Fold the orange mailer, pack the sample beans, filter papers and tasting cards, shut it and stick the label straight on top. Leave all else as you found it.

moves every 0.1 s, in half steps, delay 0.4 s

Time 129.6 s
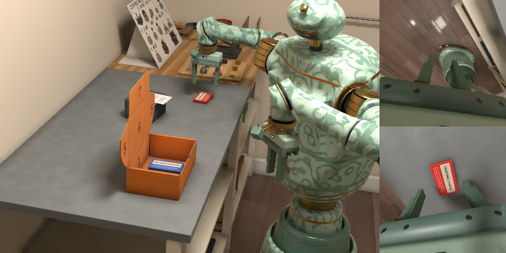C525 R525710805499600500407500536077e595672818 L563692598500600500458500591034e621650556

R497554504500496500500e500546488
R498544500e504540489
R500530500
R502516500
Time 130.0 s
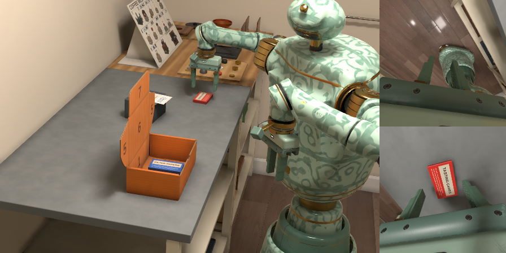C525 R525718806500600500406500533077e595677817 L563692598500600500458500591034e621650556

hold
hold
hold
R502500500500500500495
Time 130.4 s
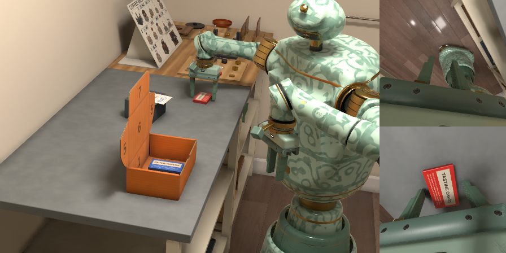C525 R524725806500600500405500533077e595683815 L563692598500600500458500591034e621650556

hold
R500500500500498500495
hold
R500498500500500500495
hold
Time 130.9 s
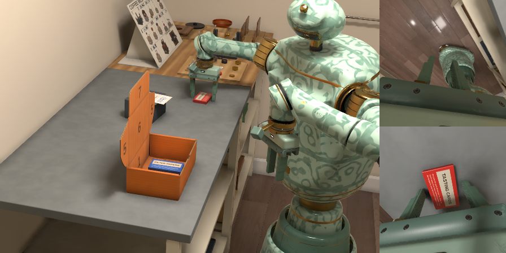C525 R524725806500600500405500533072e595683815 L563692598500600500458500591034e621650556

R500500500500500500495
hold
R500500500500500500495
R502498500
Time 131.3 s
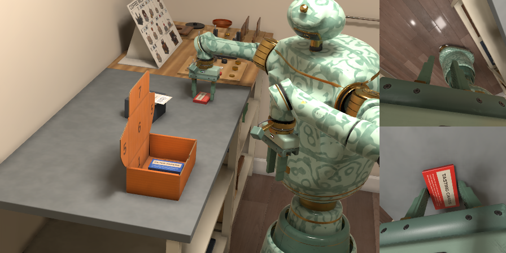C525 R524725806500600500405500532061e595683815 L563692598500600500458500591034e621650556

R502494500500500500495
R502468502
R500436502500500500495e495456515
R498406498500502500500e490434519 Le500500500
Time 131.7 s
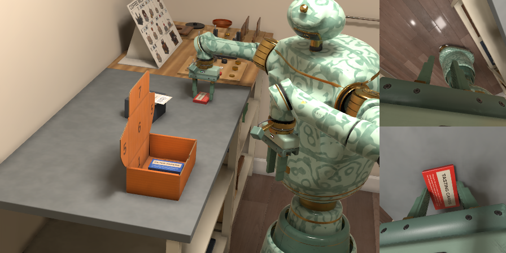C525 R524725806500600500405500532055e595683815 L563692598500600500458500591034e621650556

R494390491500504500500e482416519
R478402463500514500500e462414519
R460430429500524500500e436426516
R448462407500532500500e412442512
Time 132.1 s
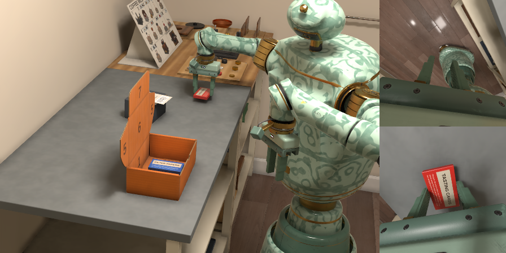C525 R524716806500600500405500532054e594674818 L563692598500600500458500591034e621650556

R442488396500536500500e397462505
R439498389500538500500e383470496
R439500389500538502500e378484487
R446500388500538502500e376496477
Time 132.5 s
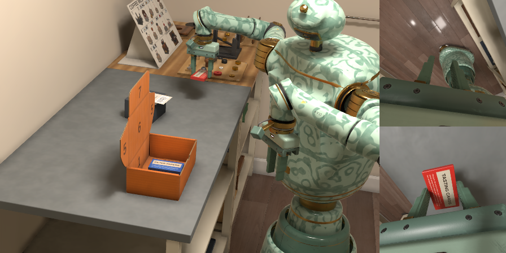C525 R519698796500600500410500544054e582658822 L564692598500600500458500591034e621650556

R453498383500538502500e371508463
R461498381500538502500
R472498379500540502500
R485500375500540502500
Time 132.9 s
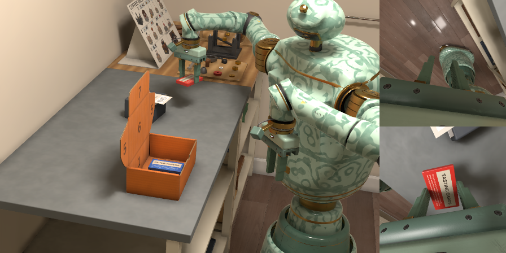C525 R506697773500600501425500567054e556654819 L563692598500600500458500591034e621650556

R495498375500540502500
R507498375498538502500
R517498377498538502500
R519498377500538502500
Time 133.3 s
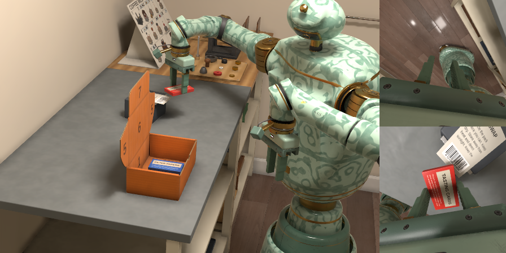C525 R499697747500600501447499585054e530658807 L563692598500600500458500591034e621650556

R515498379500536502500
R507500375499534504500
R499500374497534504500
R486500377497532506500
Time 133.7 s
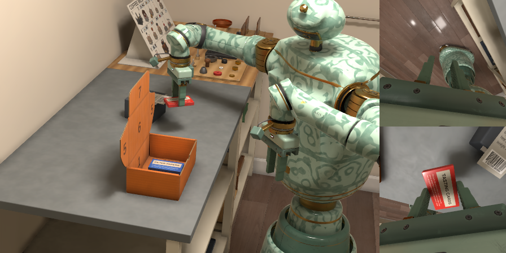C525 R501697721500600501473500596054e511659787 L563692598500600500458500591034e621650556

R476500379499528506500
R466500380499526506504e482494379
R461500385499524506500e493500387
R464500402499520508500
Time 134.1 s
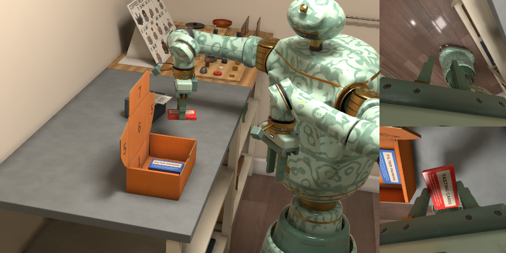C525 R502697691499600501500499600054e500656762 L563692598500600500458500591034e621650556

R471498425499514508500
R483498458497508504500
R492498486498504502500
hold
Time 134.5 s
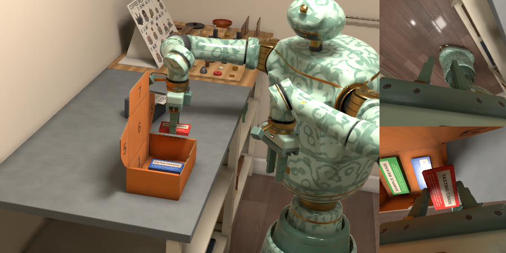C525 R496697670497600502516498599054e498654738 L563692598500600500458500591034e621650556

R497498504
R500502502
R500522502
R500546502
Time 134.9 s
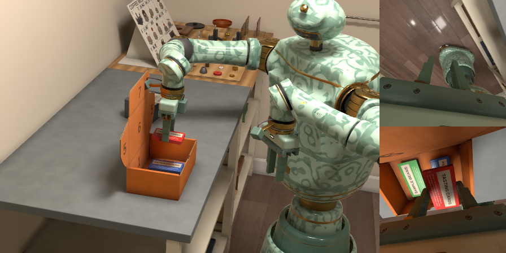C525 R493697662495600501521500598054e499654733 L563692598500600500458500591034e621650556

R500570502
R500582500e502564502
R502574500
R502556500
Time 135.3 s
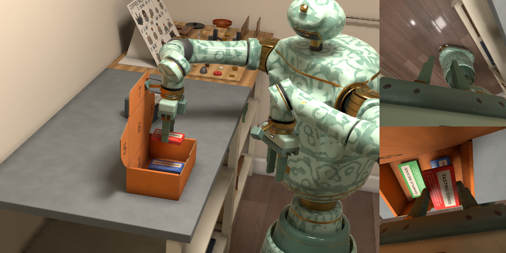C525 R493700662495600501522500598054e499657733 L563692598500600500458500591034e621650556

R502536502
R502522502
R502510500
hold
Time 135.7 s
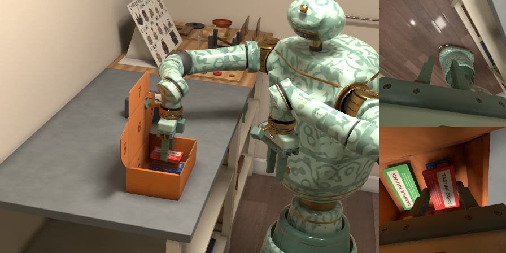C525 R493716662495600501522500598054e499669733 L563692598500600500458500591034e621650556

hold
hold
R500498500500500500500
hold
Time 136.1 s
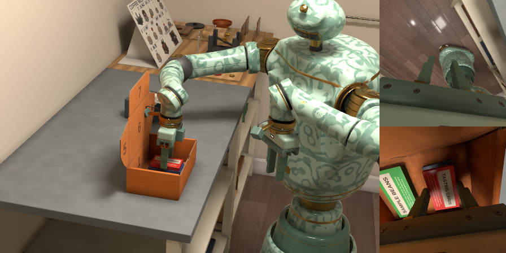C525 R493720662495600501522500598054e499671734 L563692598500600500458500591034e621650556

hold
hold
R502498500500500500522
hold
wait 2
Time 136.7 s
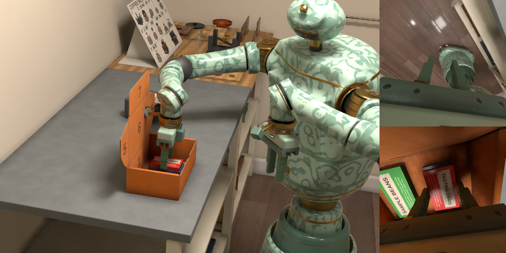C525 R493720662495600501522500598054e499671734 L563692598500600500458500591034e621650556

R500490500
R500464500
R502432502502498502500
R501404506
R506402522500492498500
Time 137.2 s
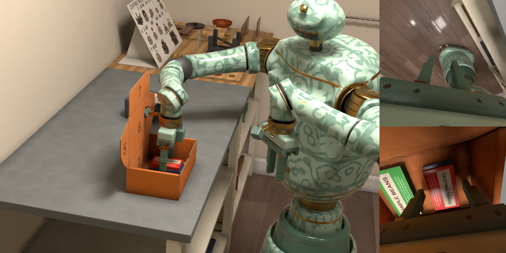C525 R493720662495600501522500598076e499670734 L563692598500600500458500591034e621650556

R517428560501480496500e495462558
R525460596501468496500
R528480613501464496500
R531486616501462494500
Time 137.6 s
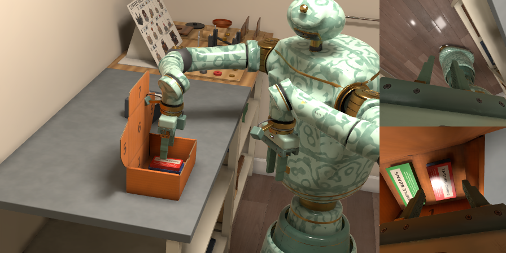C525 R493705663494600501520500598076e498657735 L563692598500600500458500591034e621650556

R533486616501462494500
R531488616503462494500e528508609
R531488616503462496500e537512605
R530490609503462494500e544506602
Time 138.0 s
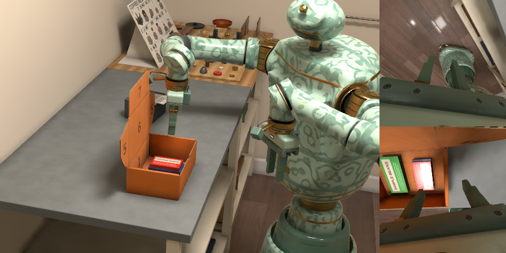C525 R498696682496600500498500600076e499656757 L563692598500600500458500591034e621650556

R525490592501468494500
R518494566501478496500
R510498534502490498500
hold
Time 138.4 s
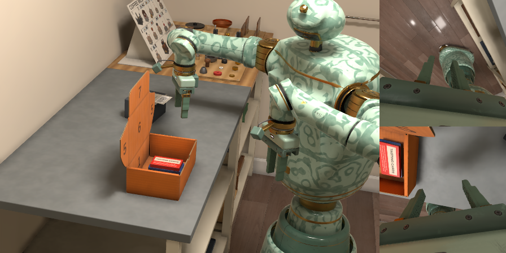C525 R504694706498600499470500595076e507657779 L563692598500600500458500591034e621650556

hold
hold
B500501498
B500506492
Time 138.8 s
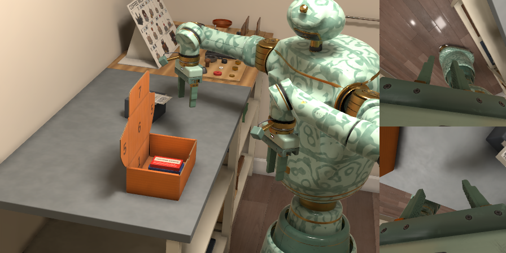C525 R507692718500600500458500591076e512657788 L563692598500600500458500591034e621650556

B500514483
B500524472
B500532462
B500539453
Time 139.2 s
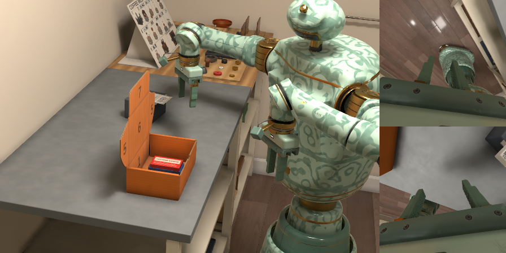C525 R507693718500600500458500591076e513657788 L563692598500600500458500591034e620650555

B501545446
B501551439
B501556433
B502558431
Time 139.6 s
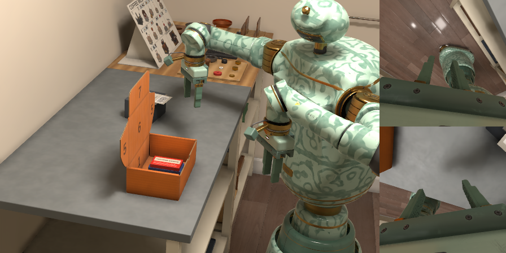C525 R514693718500600500467500594076e528657787 L559692594500600500467500594034e610650545

B502559429
B502560428
B502558430
B502556432
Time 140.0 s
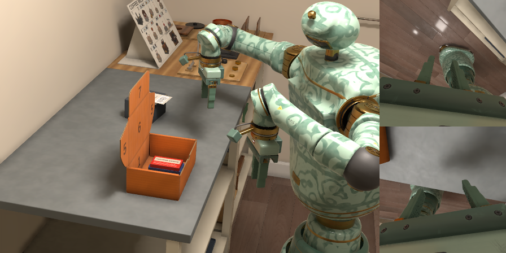C525 R528693717500600500485500599076e555657782 L549692586500600500485500599034e590650529

B501552437
B501547443
B501542450
B500535459
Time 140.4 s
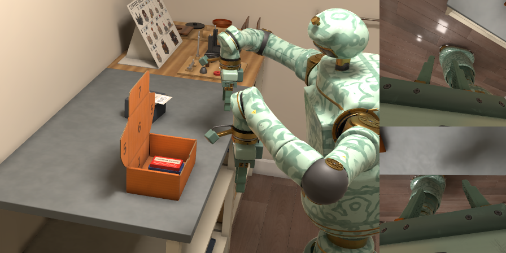C525 R543692713500600500506500600076e583657771 L536692581500600500506500600034e564650516

B500527468
B500518478
B500509488
hold
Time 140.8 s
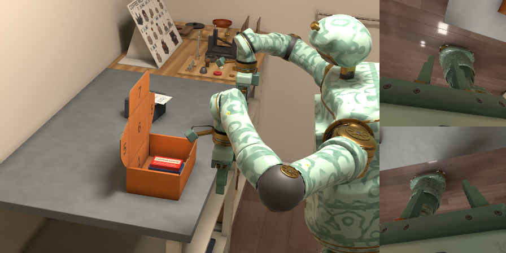C525 R553693708500600500522500598076e601657759 L525692578500600500522500598034e544650510

hold
hold
hold
R496498499500498502470 L498498500502502500512
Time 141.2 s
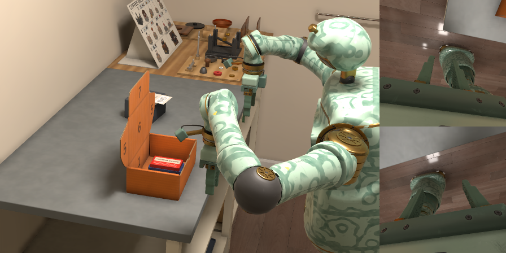C525 R557693706500600500527500596076e606657756 L521692578500600500527500596034e538650509

R478492500497486506500 L482492509506514503500
R453486499494470511500 L460486517509528506500
R427478500489456514500 L440480525515540509500
R411474499488446520500 L425474531520550512500
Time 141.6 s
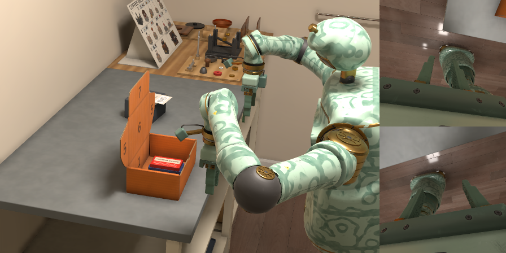C525 R557693706500600500527500596074e606657756 L522692578500600500527500596034e538650509

R404472500488442522500 L421472532522556514500
R404472500488440522500e446540476 L420472534522556514500
R400470500485440524500 L418470534522556514500
R400470500485440524500 L418472534522554514500
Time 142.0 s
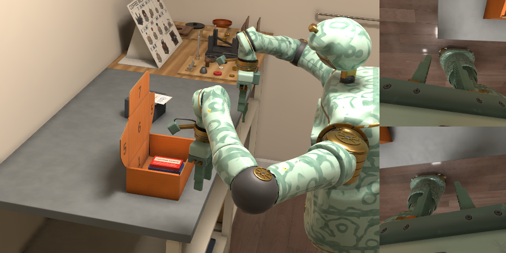C525 R545689706492599493503507600046e599660754 L512689582497599509549493587046e536653511

R402470500487442524500 L420472534522554514500
R403468498487442524500e425522445 L420472534524556515500
R403472498487442524500e420510436 L422474536524556515500
R401476494487440524500e423490433 L421480540522554514500
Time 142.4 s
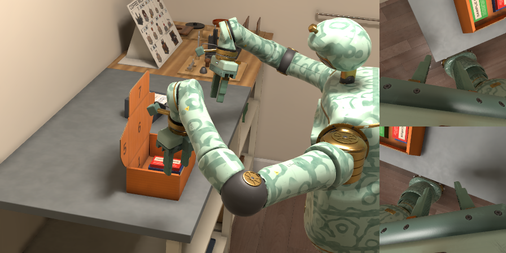C525 R524683706482596477459514590046e587668748 L495683589495596527580487559046e530657517

R400480489487440524500 L424484549522554514500
R405486486489444524500 L431492552522552514500
R422492483490454521500 L445496545518544514500
R440496483493464515500 L458498537512534510500
